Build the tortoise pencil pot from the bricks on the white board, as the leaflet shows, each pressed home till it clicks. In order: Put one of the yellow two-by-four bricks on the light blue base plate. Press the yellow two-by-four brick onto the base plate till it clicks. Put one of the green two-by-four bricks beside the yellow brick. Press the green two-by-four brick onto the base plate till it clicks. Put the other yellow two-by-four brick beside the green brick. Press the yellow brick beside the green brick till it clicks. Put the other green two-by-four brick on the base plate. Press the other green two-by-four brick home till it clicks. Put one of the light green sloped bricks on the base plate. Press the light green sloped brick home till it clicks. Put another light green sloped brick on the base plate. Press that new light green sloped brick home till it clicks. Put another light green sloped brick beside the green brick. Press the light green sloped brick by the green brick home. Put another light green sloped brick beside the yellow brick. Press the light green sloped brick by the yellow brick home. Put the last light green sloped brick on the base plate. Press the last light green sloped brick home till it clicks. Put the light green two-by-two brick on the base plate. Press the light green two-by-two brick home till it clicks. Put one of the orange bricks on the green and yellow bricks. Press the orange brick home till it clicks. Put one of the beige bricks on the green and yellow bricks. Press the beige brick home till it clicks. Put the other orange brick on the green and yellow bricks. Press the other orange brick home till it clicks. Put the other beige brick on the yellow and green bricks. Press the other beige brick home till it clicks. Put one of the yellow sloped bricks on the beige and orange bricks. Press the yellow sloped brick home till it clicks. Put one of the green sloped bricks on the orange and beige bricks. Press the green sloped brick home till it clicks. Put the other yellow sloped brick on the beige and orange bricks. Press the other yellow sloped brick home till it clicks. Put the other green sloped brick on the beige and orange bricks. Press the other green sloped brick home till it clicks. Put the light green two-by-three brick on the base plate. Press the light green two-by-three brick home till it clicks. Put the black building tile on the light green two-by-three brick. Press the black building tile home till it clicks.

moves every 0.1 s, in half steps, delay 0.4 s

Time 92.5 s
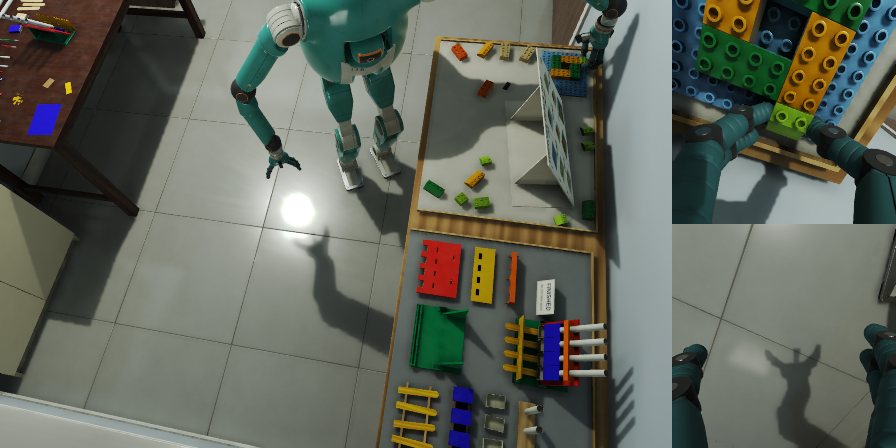C565 R392990541499600500595501531126t500425646i512574647m488574647e381859551 L690872566496600498489501599031t500526645i512484649m488471646e628784593

L500492500t500503500i500496500m500495500
L500476500t500512500i500483498m500488500
L500464500t500514500i500477498m500487500
L500466488496500499500t500509500i500481498m500491500
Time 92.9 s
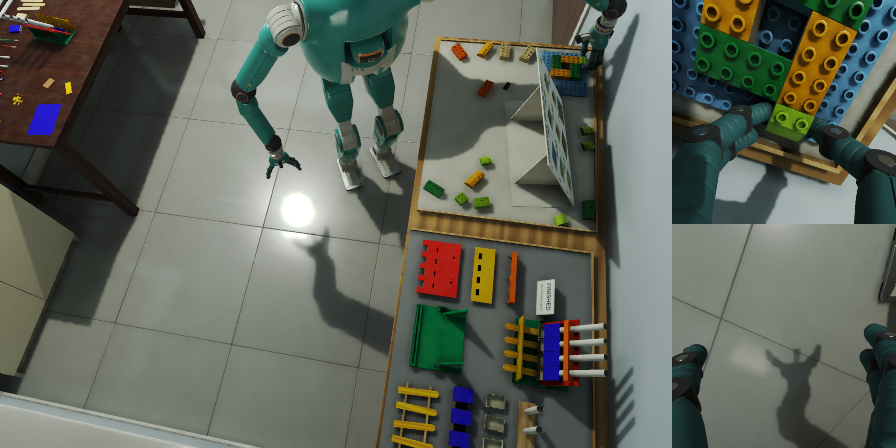C565 R392990541499600500595501531126t500425646i512574647m488574647e381859551 L690873566496600498490501599035t500528646i512482649m488469646e628784593

L498478474493500497500i500490499m500498500
L499490464491500495500i500497499m500503500
L500498462489500494500
L500502470491500495500
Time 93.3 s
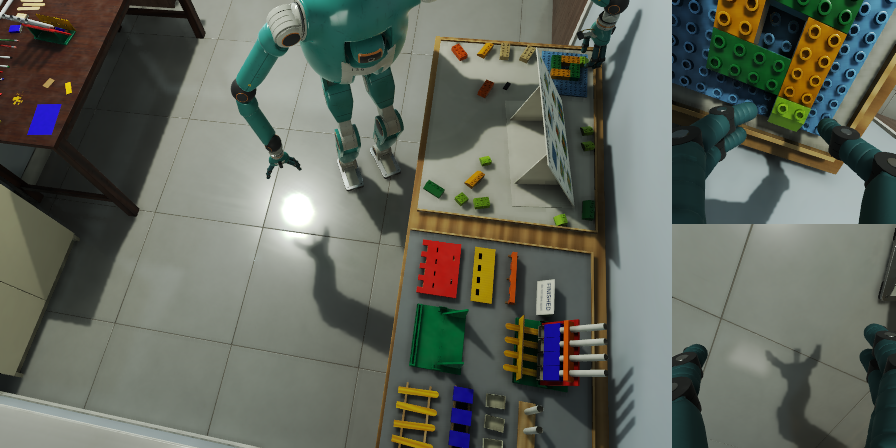C565 R392990541499600500595501531126t500425646i512574647m488574647e381859551 L690867566497600498489502599060t500540646i512466648m488458647e628782595

L499506482
L501512492498500498500
L500516498
L498520502
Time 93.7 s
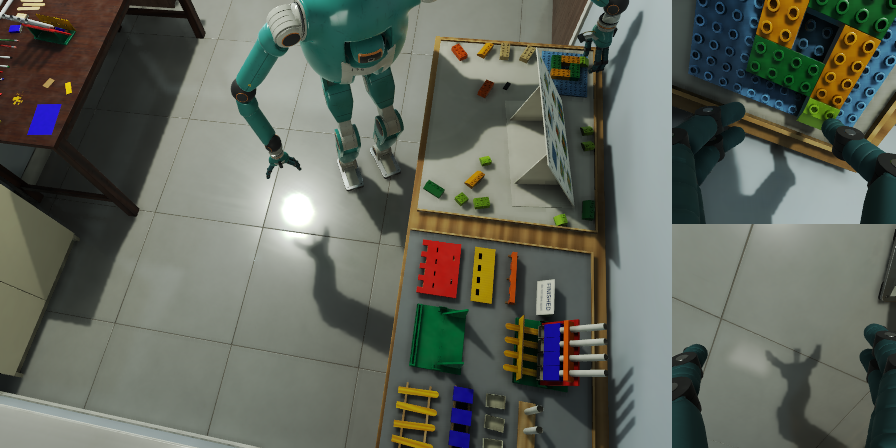C565 R392990541499600500595501531126t500425646i512574647m488574647e381859551 L690865558500600491490509599064t500541646i512460647m488459647e628780596

L500522502
L500528502t500501500
L500528500
L500528500t500503501
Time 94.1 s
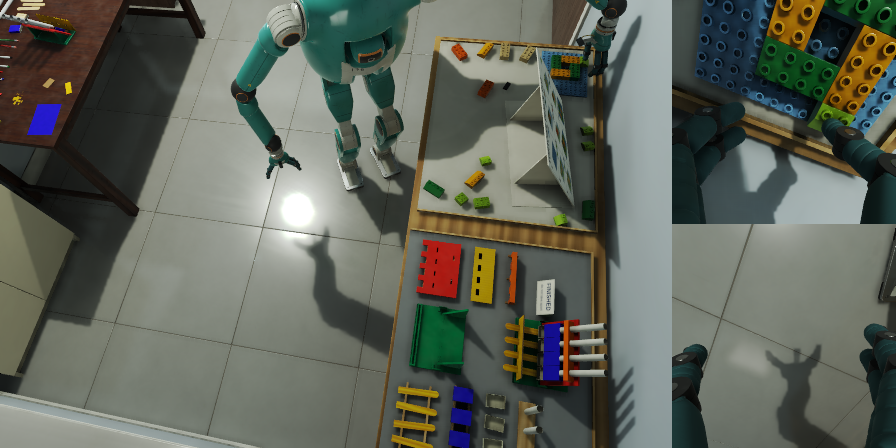C565 R392990541499600500595501531126t500425646i512574647m488574647e381859551 L690868557501599490490511599064t500541646i512460647m488459647e628781595

Lt500504501
Lt500505502
Lt500506502
L500522498t500499502i500504500m500504500
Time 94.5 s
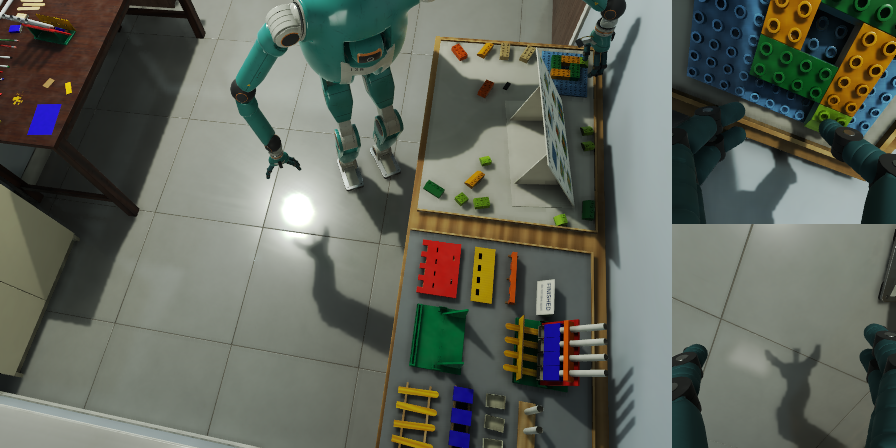C565 R392991541499600500595500531126t500425646i512574647m488574647e381859551 L690869557502600491489509599061t500538644i512460647m488459647e628782594

L499510496t500497502i500511500m500511500
L499492496t500496501i500510500
L499474494t500496501i500505500m500505500
L495458497496502501500t500495500i500503500m500503500
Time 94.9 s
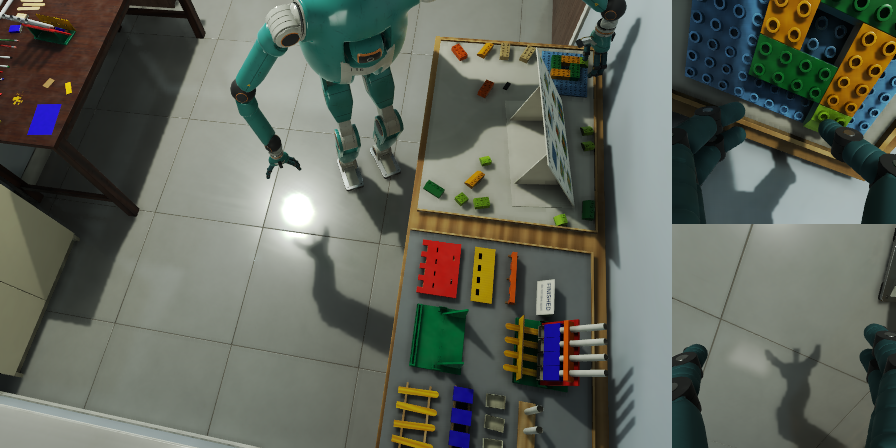C565 R392991541499600500595500531126t500425646i512574647m488574647e381859551 L690869557501600492489508599061t500538644i512460647m488459647e628782593

L483454492498514500500i500503500m500503500
L463458485498528500500t500488497i500511498m500511498
L430468480500548500500t500495499i500504499m500504499
L398478481502566500500t500501500i500498500m500499500
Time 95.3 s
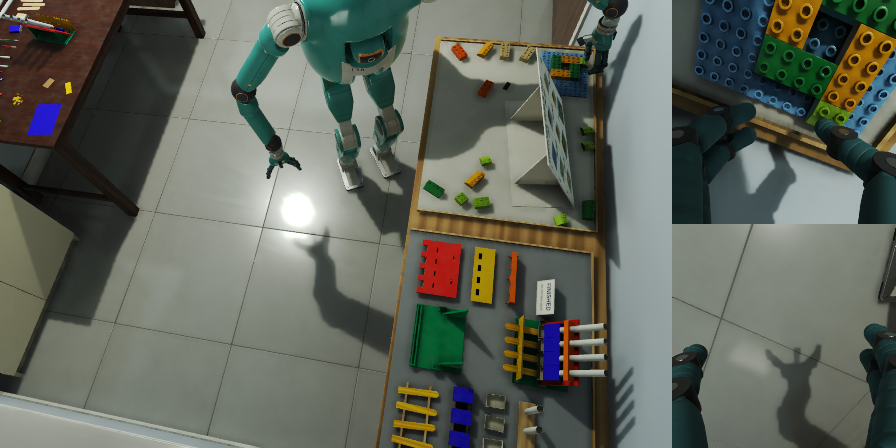C565 R392990541499600500595501531126t500425646i512574647m488574647e381859551 L690866557501600491490509599048t500534645i512469647m488469647e628781595

L381484489502576500500i500495501m500495501
L375490500502580500500t500504501
L374496509502582500500e477486562
L373498515502584500500e478492558
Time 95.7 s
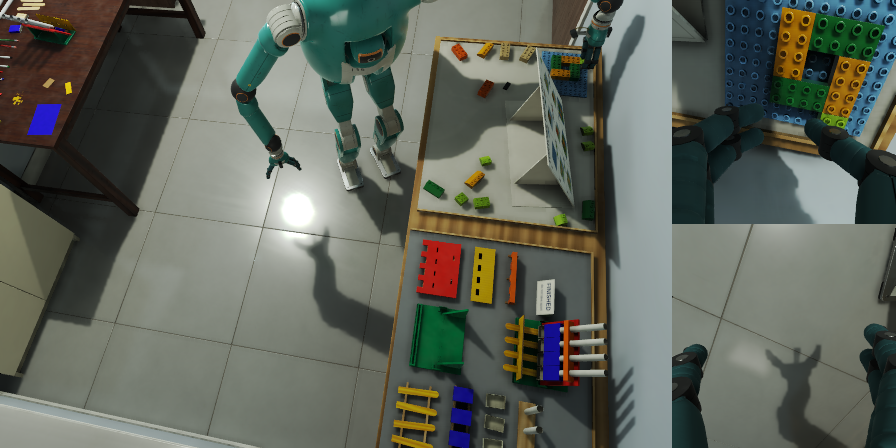C565 R392990541499600500595501531126t500425646i512574647m488574647e381859551 L679857553499600490517510598034t500526644i512475646m488475646e626775603

L373500517502588500500e479494548
L375500515502590500500e481494537
L382502507504592499500e489500522
L391500500502594500500
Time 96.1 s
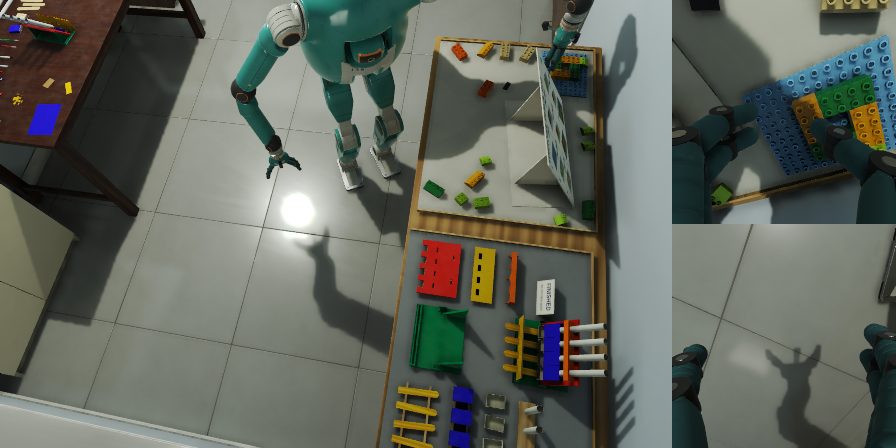C565 R392990541499600500595501531126t500425646i512574647m488574647e381859551 L652855554495600494569508572043t500531645i512471647m488471647e621770617

L401504488502594500500
L412502477500594500500
L426502462500592500500
L438504449500594498500
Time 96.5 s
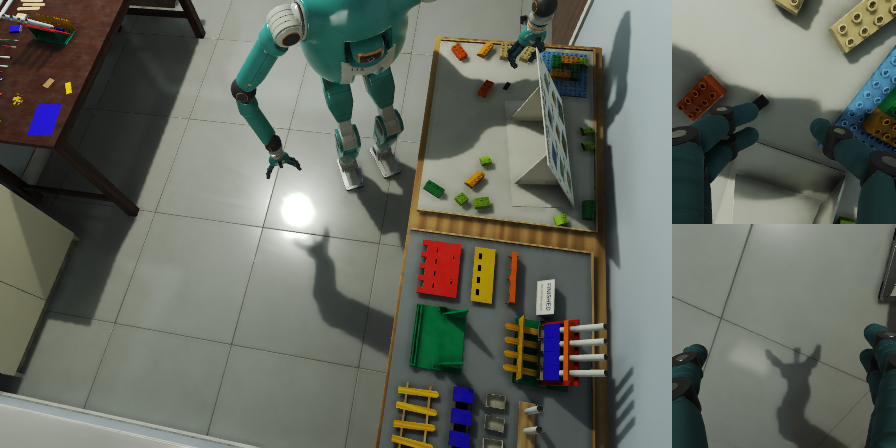C565 R392990541499600500595501531126t500425646i512574647m488574647e381859551 L626855556494600499599506512043t500531645i512471647m488471647e617769626

L451504430500594498500
L463504416498592498500
L473504403498592500500
L482506390498594500500e515514383
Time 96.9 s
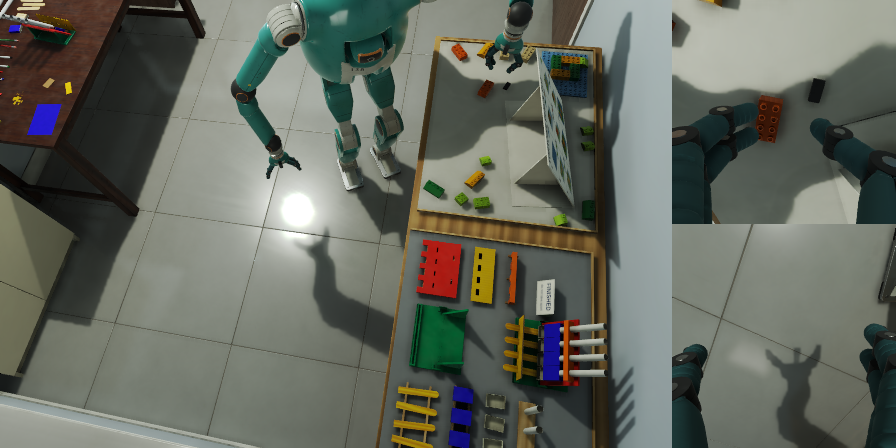C565 R392990541499600500595501531126t500425646i512574647m488574647e381859551 L609855551496600503584505446043t500531645i512471647m488471647e619769620

L488506380498592498500e504510378
L492506378496590499500e495512383
L492508378498588500500e488518389
L492508376498584500500e480522394
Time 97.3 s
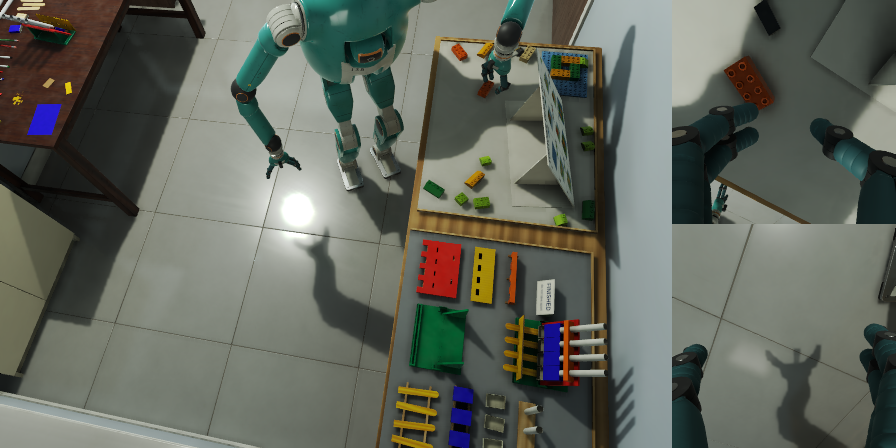C565 R392990541499600500595501531126t500425646i512574647m488574647e381859551 L601856532499600504529504404043t500531645i512471647m488471647e626772600

L485510375496582501500e470522391
L480512380496580501500
L470516391496572501500
L462522411498562500500
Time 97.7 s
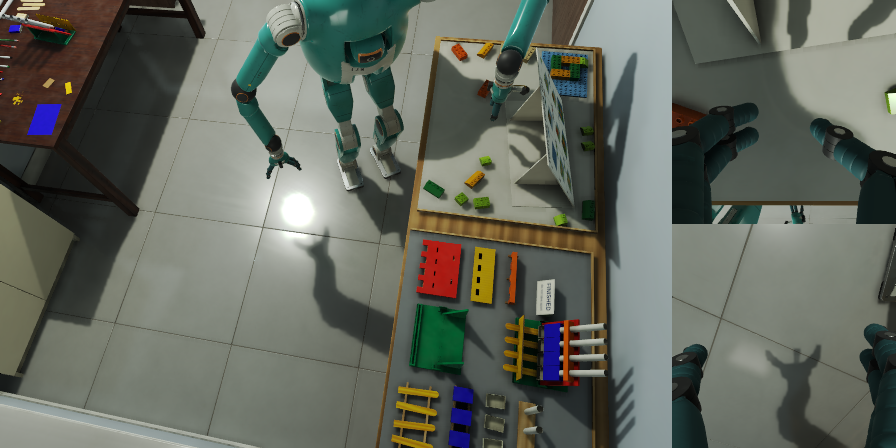C565 R392990541499600500595501531126t500425646i512574647m488574647e381859551 L599858506500600503464503407043t500531645i512471647m488471647e625775574

L464518437498546500500
L472516462498530500500
L483510482498514500500
hold
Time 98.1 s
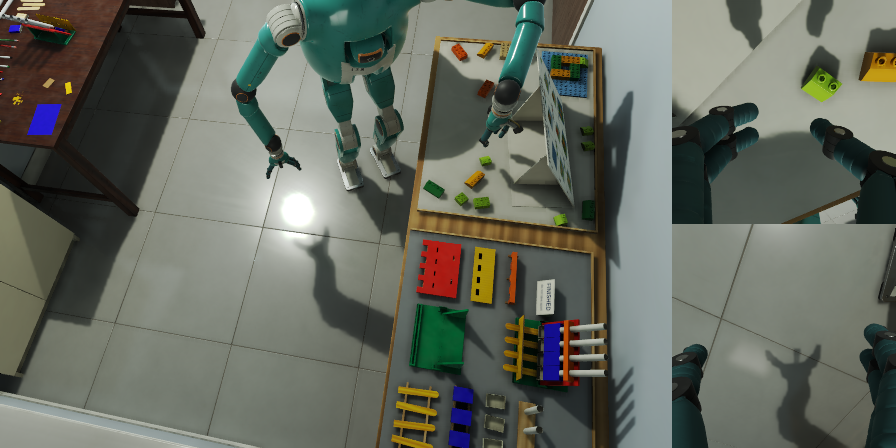C565 R392990541499600500595501531126t500425646i512574647m488574647e381859551 L594861481500600501420501440043t500531645i512471647m488471647e617781551

hold
hold
L500500500500500500500
L502502500
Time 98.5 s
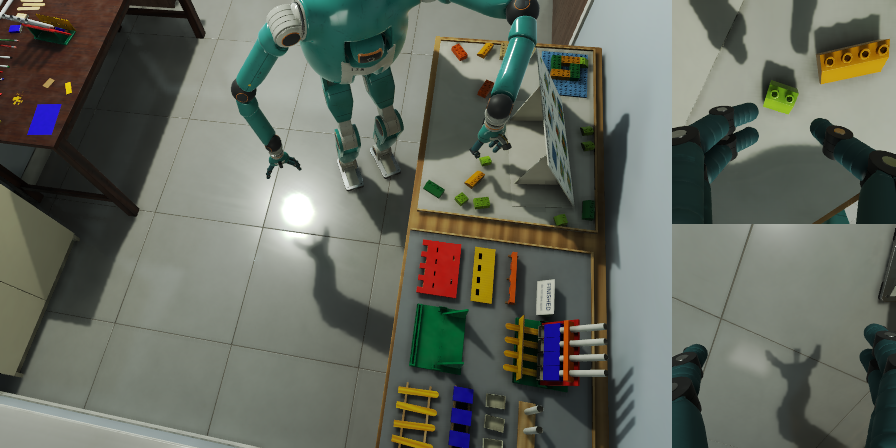C565 R392990541499600500595501531126t500425646i512574647m488574647e381859551 L588864473500600500410500456043t500531645i512471647m488471647e611785542

L506514499
L508530499
L508540499
L506540497
L502534500
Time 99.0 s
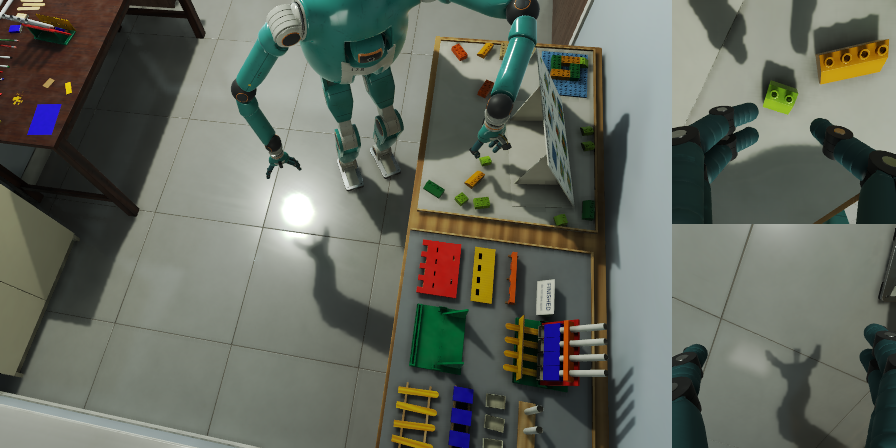C565 R392990541499600500595501531126t500425646i512574647m488574647e381859551 L589864473500600500410500456043t500531645i512471647m488471647e612785542

L500524500
L500512500
hold
hold
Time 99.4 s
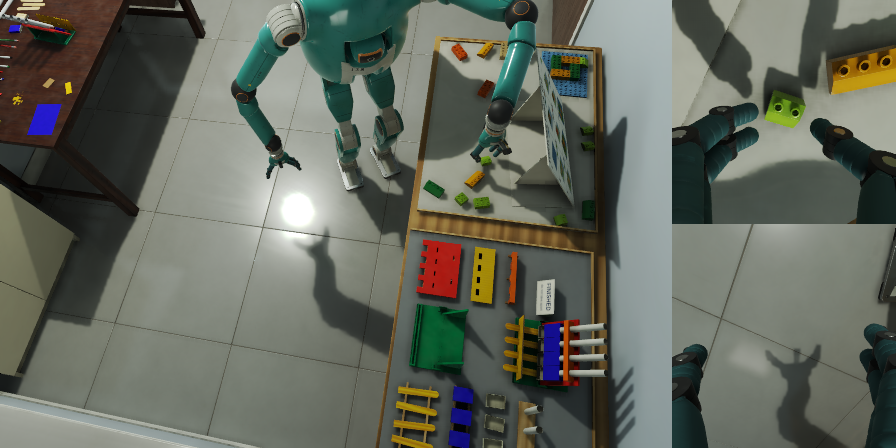C565 R392990541499600500595501531126t500425646i512574647m488574647e381859551 L590871473500600500410500456043t500531645i512471647m488471647e611789541

Lt500493500i500510500
Li500512501
Li500513501
Li500514499
Lt500498500i500515498
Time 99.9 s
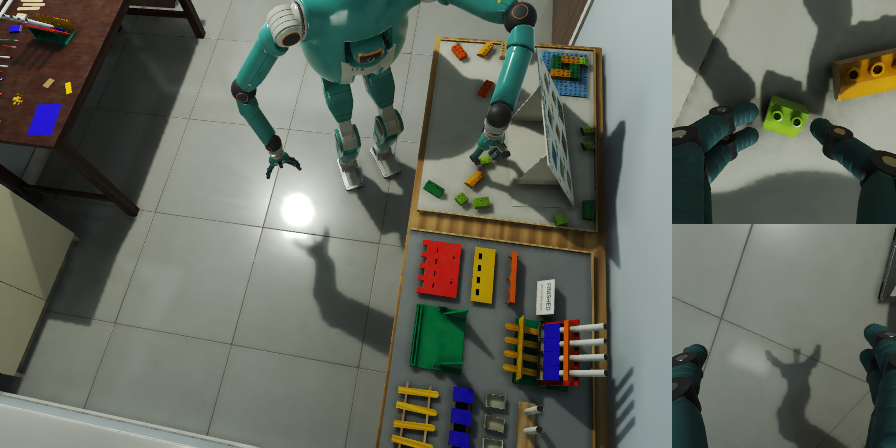C565 R392990541499600500595501531126t500425646i512574647m488574647e381859551 L590874473500600500410500456043t500531645i512471647m488471647e611791541

Lt500496500i500516496
Lt500494500i500518495
Lt500490499
Lt500487497i500517494
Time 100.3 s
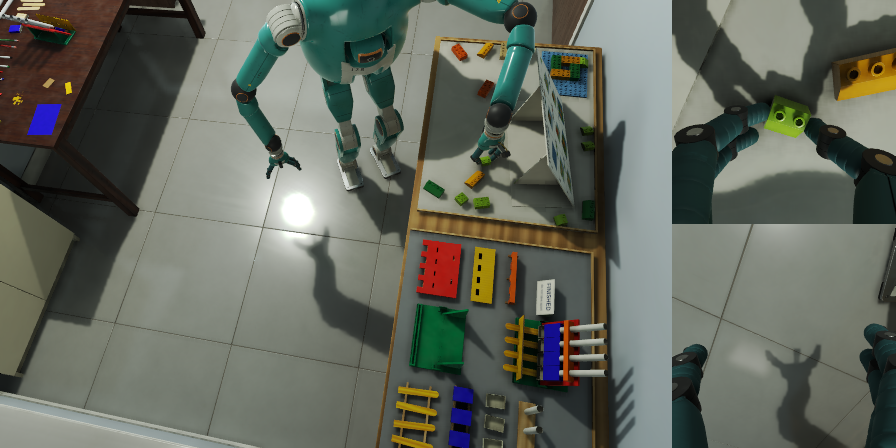C565 R392990541499600500595501531126t500425646i512574647m488574647e381859551 L590874473500600500410500456032t500526646i512482648m488471647e611791541

Lt500484495
hold
hold
L503476504500492498500
L504450512500480498500
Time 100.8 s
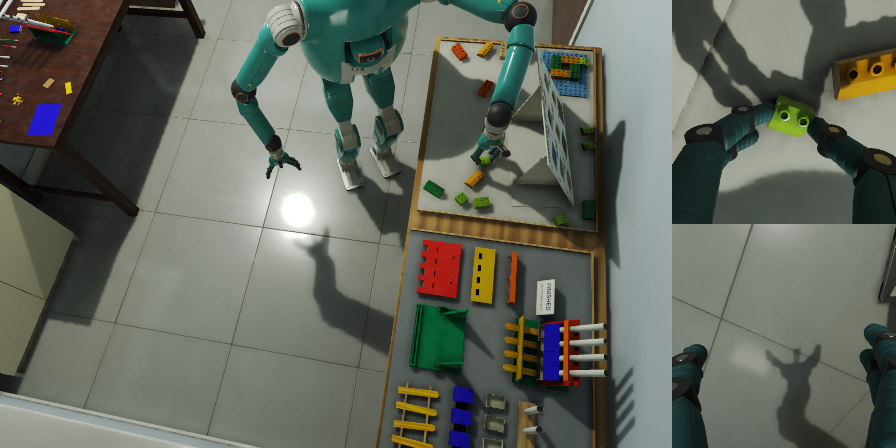C565 R392990541499600500595501531126t500425646i512574647m488574647e381859551 L590874473500600500410500456032t500527647i512485649m488471647e611790541

L507426533500462500500
L511418561500444500500e533442560
L515426585500432500500e538442577
L515442603502428500500
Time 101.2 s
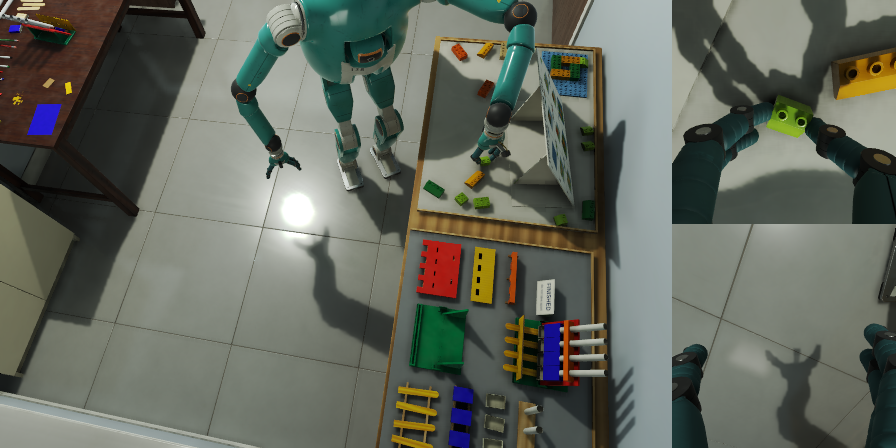C565 R392990541499600500595501531126t500425646i512574647m488574647e381859551 L590873474500600500411500454031t500525646i512484649m488471647e611790541

L512456611502424500500
L511466614502424502500
L509472618502420502500
L510478620502418500500
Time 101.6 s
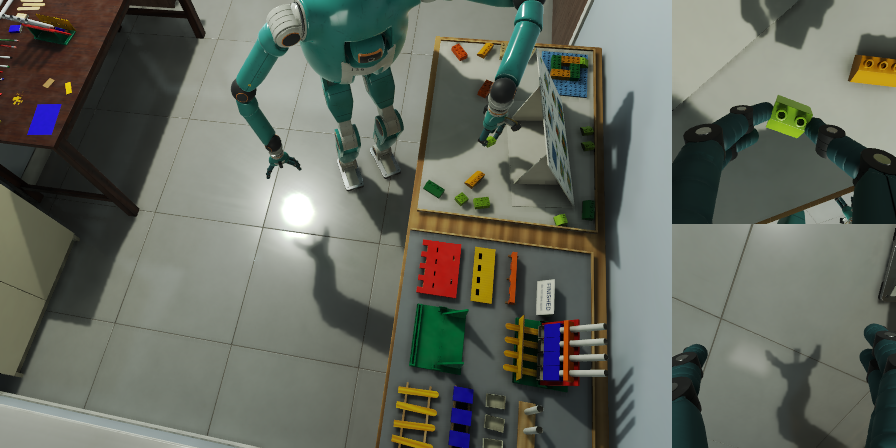C565 R392990541499600500595501531126t500425646i512574647m488574647e381859551 L592856485501600500434501425031t500525646i512484649m488471647e618778553

L513484617502414500500
L517486613502412502500
L524490608502410502500
L532492596502410502500
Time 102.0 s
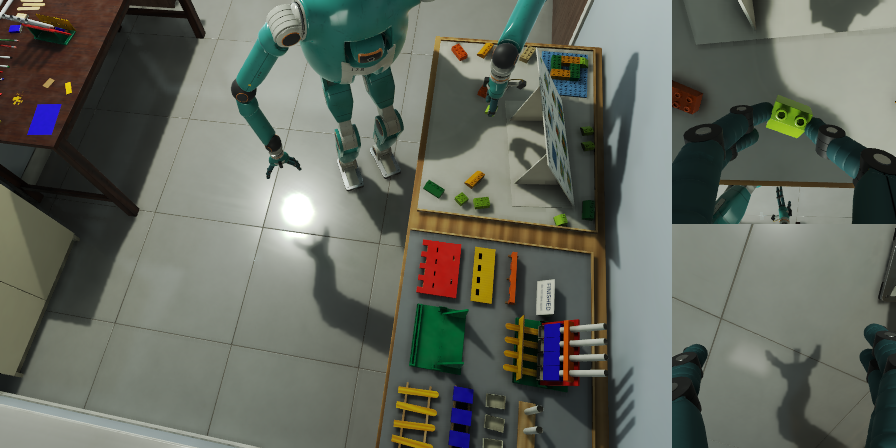C565 R392990541499600500595501531126t500425646i512574647m488574647e381859551 L595848510501600501485501401031t500525646i512484649m488471647e625772576

L544494580502408502500
L554496567502408502500e476504584
L566500551503410504500
L576502537501410504500
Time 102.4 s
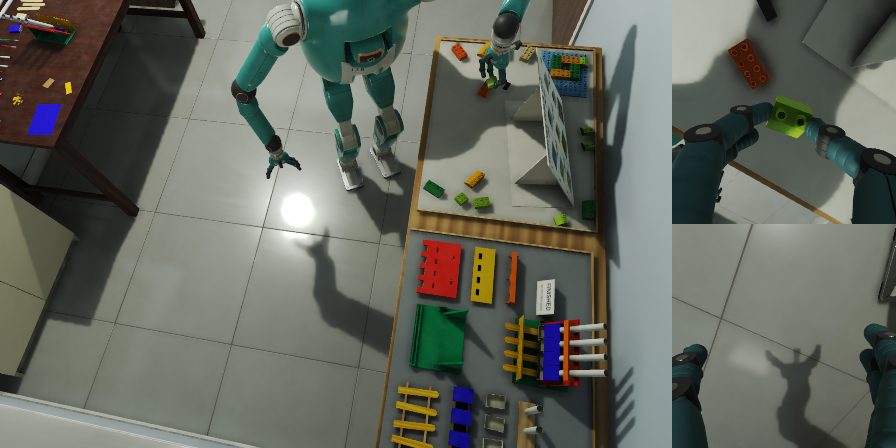C565 R392990541499600500595501531126t500425646i512574647m488574647e381859551 L599845534500600502548501412031t500525646i512484649m488471647e625770602

L588504523502410502500
L599504512502410500500
L609508502500412500500e504502489
L616512493498412500500e511506478
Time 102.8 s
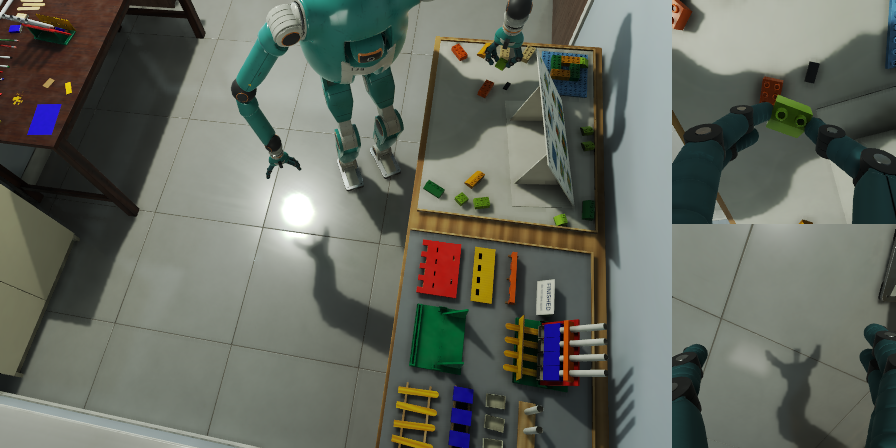C565 R392990541499600500595501531126t500425646i512574647m488574647e381859551 L610844549497600502592503462031t500525646i512484649m488471647e620770621

L617514487498416502500
L619516486500420502500
L619520486500422500500
L618524489500424498500
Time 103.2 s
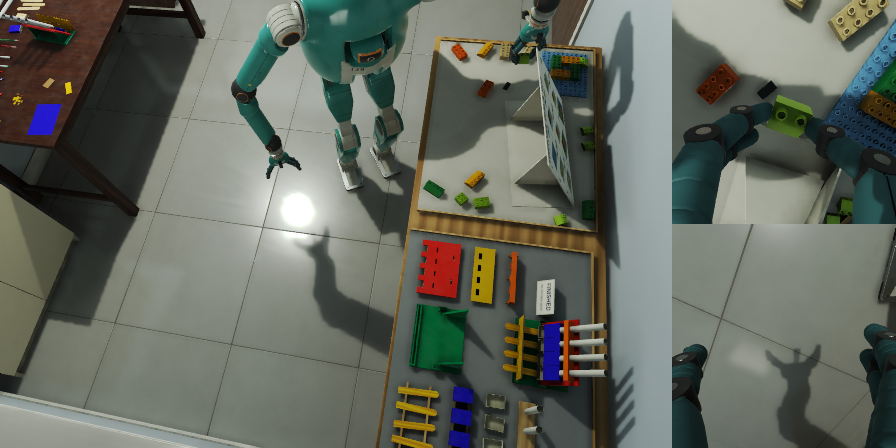C565 R392990541499600500595501531126t500425646i512574647m488574647e381859551 L631845552495600500596504528031t500525646i512484649m488471647e618770624

L616532493498426498500
L613538497498430498500
L598546506498436498500
L581552512498446498500
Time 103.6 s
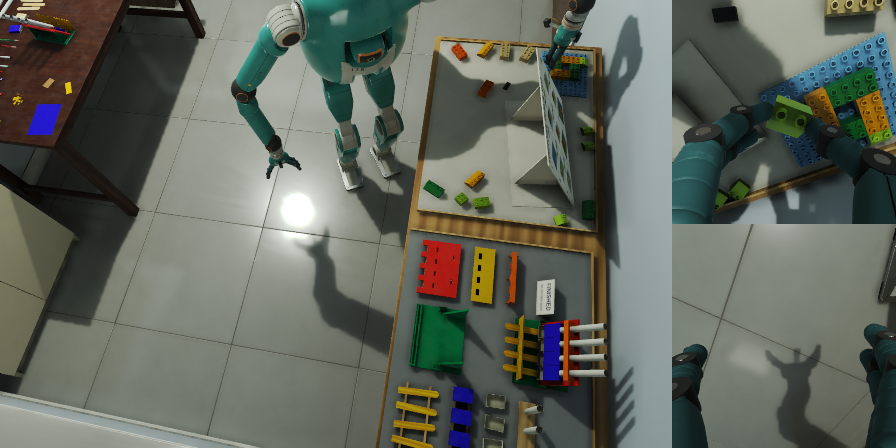C565 R392990541499600500595501531126t500425646i512574647m488574647e381859551 L656849549494600497562506578031t500525646i512484649m488471647e622771614

L553548514500462498500
L530536512500476498500
L513518506500488498500
L504506501
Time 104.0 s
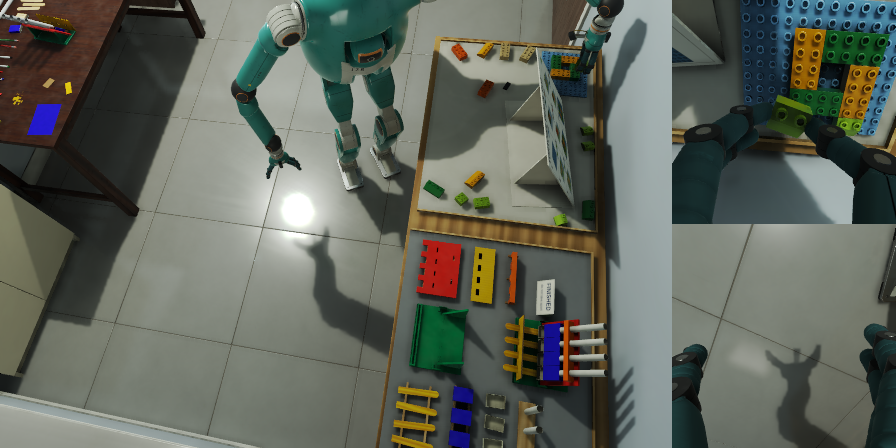C565 R392990541499600500595501531126t500425646i512574647m488574647e381859551 L680857549497600493515507599031t500525646i512484649m488471647e627776598

L500502498500500500500
hold
L498500500
hold
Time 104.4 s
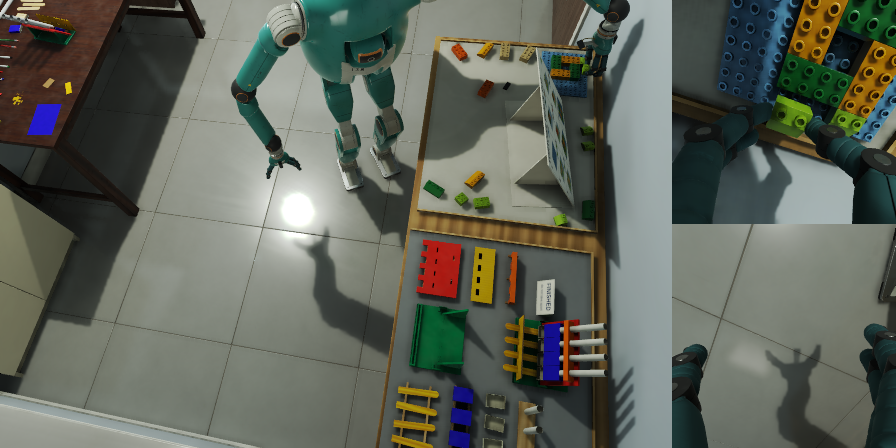C565 R392990541499600500595501531126t500425646i512574647m488574647e381859551 L688865551499600493494507600031t500525646i512484649m488471647e628781592

hold
L499504496505498503500
L499510494509494505500
L499520494e504512471
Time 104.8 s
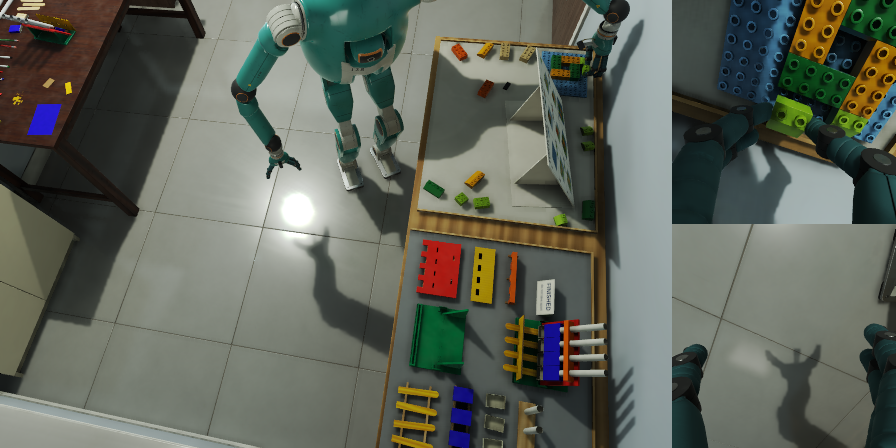C565 R392990541499600500595501531126t500425646i512574647m488574647e381859551 L688865551499600493494507600031t500525646i512484649m488471647e628781592

L500524498502498502500
L498522500
L496518503
L498510500
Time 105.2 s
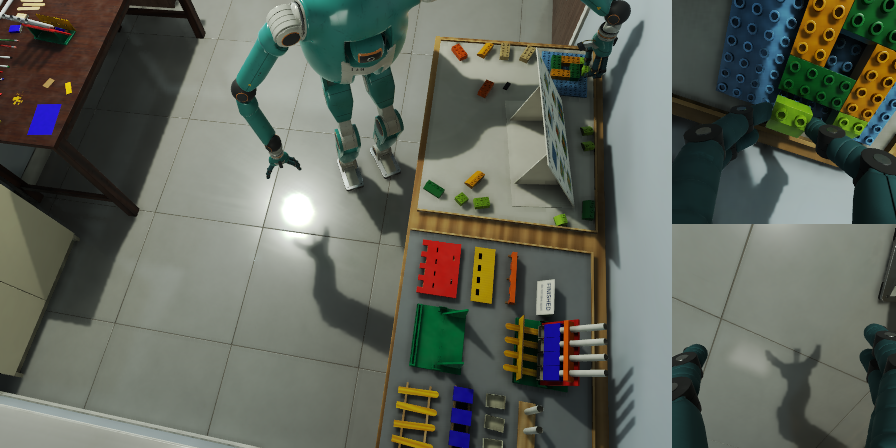C565 R392990541499600500595501531126t500425646i512574647m488574647e381859551 L687866550497600496492504600031t500525646i512484649m488471647e628783589

L500506500
L500504498
L500504500
L500506500
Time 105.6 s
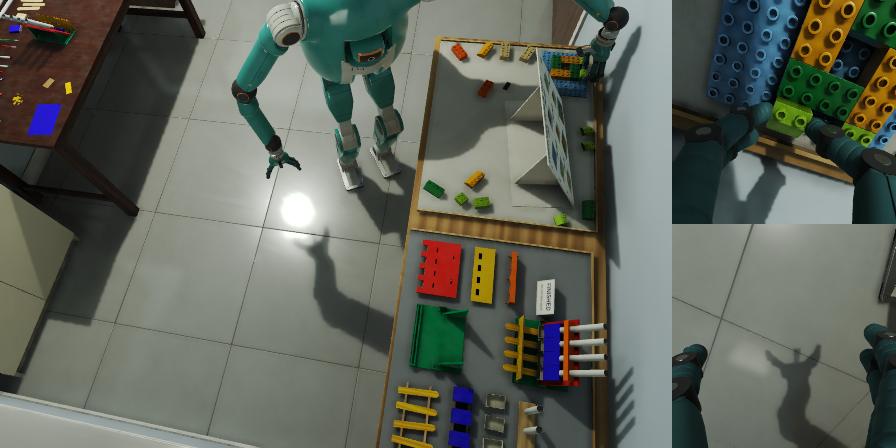C565 R392990541499600500595501531126t500425646i512574647m488574647e382859551 L687870550496600497491503600031t500525646i512484649m488471647e628784587

L500506500
hold
hold
L500506500t500499500i500510497
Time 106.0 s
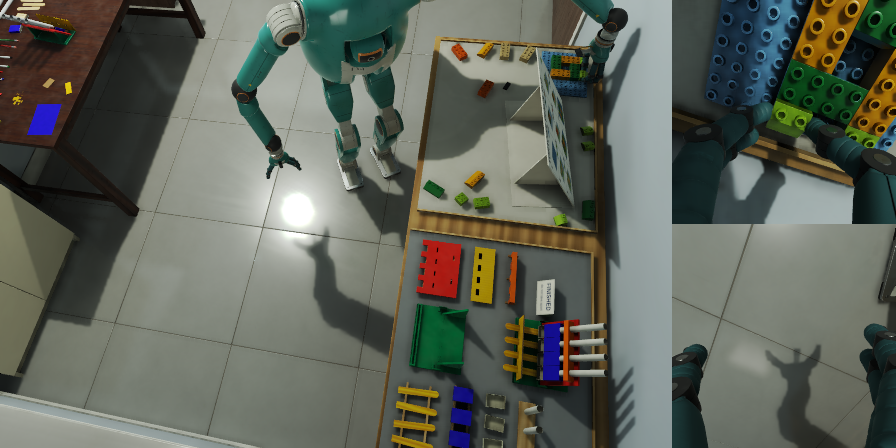C565 R392990541499600500595501531126t500425646i512574647m488574647e382859551 L687872550497600497491503600031t500525646i512484649m488471647e628785587

Lt500501500i500501500
Lt500501500i500499500m500498500
L500504500t500502500i500497500m500497500
L502498498t500503500i500496500m500495500
L501490496t500507499i500490498m500492500
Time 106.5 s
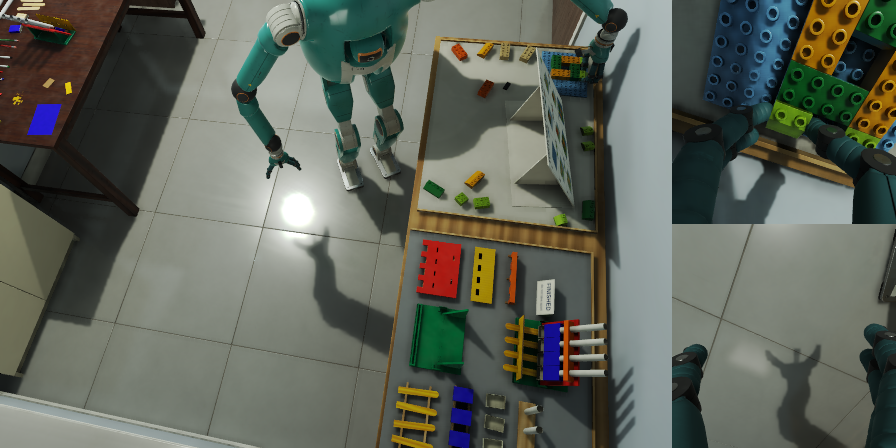C565 R392990541499600500595501531126t500425646i512574647m488574647e382859551 L687872550497600497490503599031t500525646i512484649m488471647e628785586

L503476495t500514499i500477497m500485500
L503464495t500512499
L502468488498500498500t500507500i500486498m500493500
L497478478493500497500m500501500
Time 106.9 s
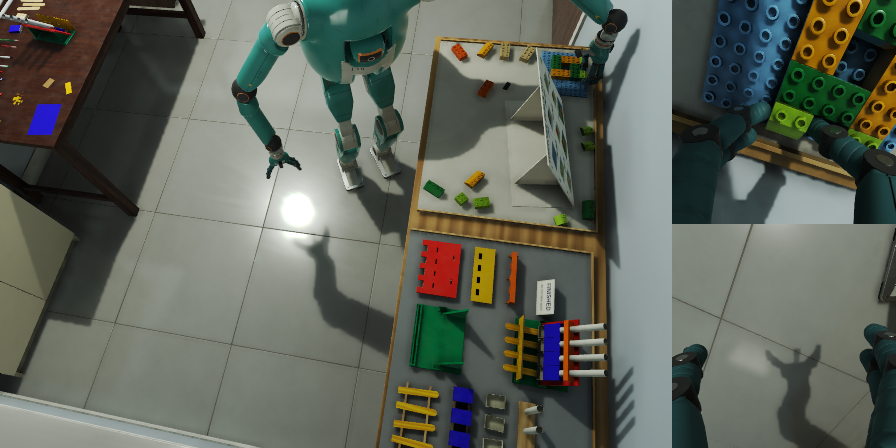C565 R392990541499600500595501531126t500425646i512574647m488574647e382859551 L687872550497600497491503600037t500528646i512481650m488468647e628785586

L495490468491500495500i500499500m500505500
L495496464491500495500
L496504472493500495500
L498506484
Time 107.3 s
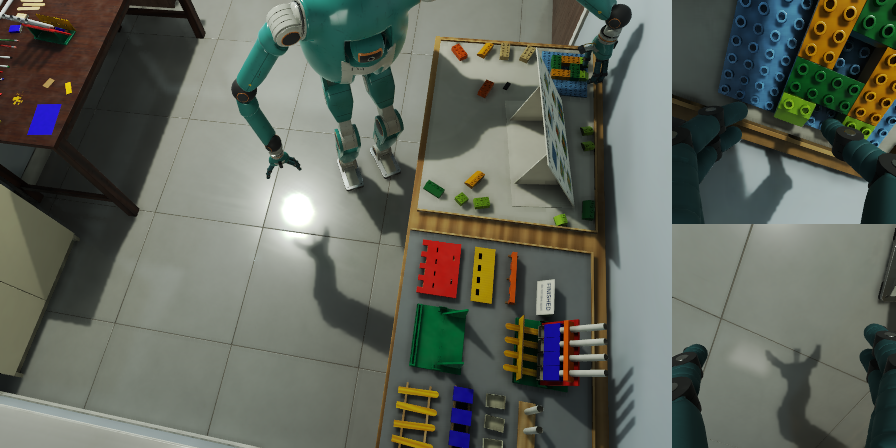C565 R392990541499600500595501531126t500425646i512574647m488574647e382859551 L687866549497600496491504599066t500541645i512460647m488455647e628783587

L499510494
L500516498
L500520500
L500522502
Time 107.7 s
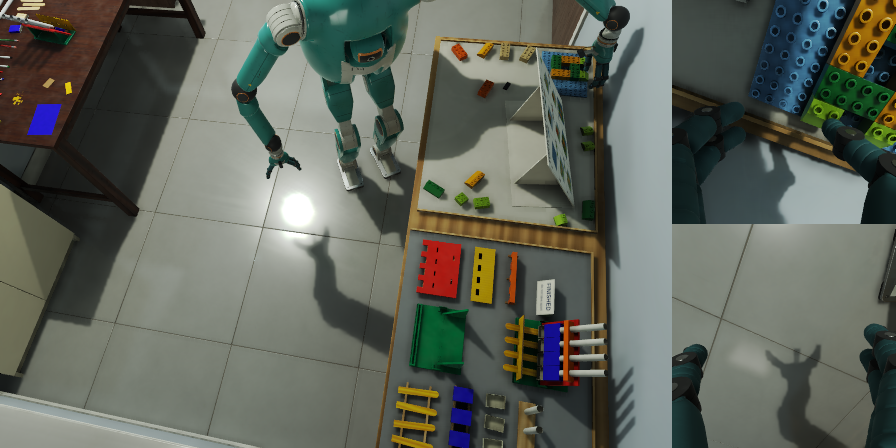C565 R392990541499600500595501531126t500425646i512574647m488574647e382859551 L686865542500600490491510599064t500541646i512459647m488459647e628781587

L500524502t500501500
L500528502
Lt500503501
L500524500
